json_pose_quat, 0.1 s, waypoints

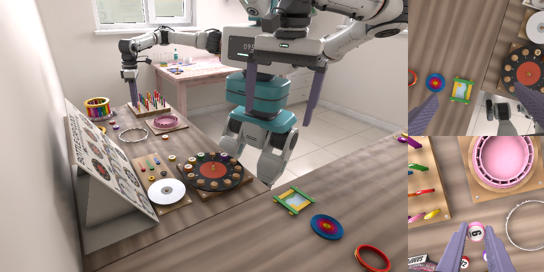R 403 -460 116, 0 -1 -100, 66 75 -1, 29. L 520 300 316, 0 0 -100, 9 -100 0, 128. Base. Camera 1020 494 537, -67 -56 -49, -64 77 1
{"right": {"position": [0.403, -0.460, 0.116], "rotation": [0.002, 0.356, 0.935, -0.005], "gripper": 0.029}, "left": {"position": [0.520, 0.300, 0.316], "rotation": [0.001, -0.999, -0.044, 0.001], "gripper": 0.128}, "base": [0.000, 0.000, 0.000]}

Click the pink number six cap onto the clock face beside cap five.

{"right": {"position": [0.407, -0.367, 0.116], "rotation": [0.001, 0.463, 0.886, -0.001], "gripper": 0.018}, "left": {"rotation": [0.002, -0.999, -0.036, -0.001]}}
